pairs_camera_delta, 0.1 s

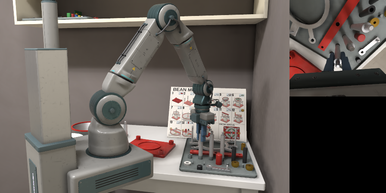R 249 182 1227, 0 98 17, 47 15 -87, 17. Base. Camera 495, 0 -98 -17

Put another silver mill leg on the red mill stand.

position x=-8 y=-27 z=+2 grip=-17 | base forward=+0 left=+0 turn_left=+0.0
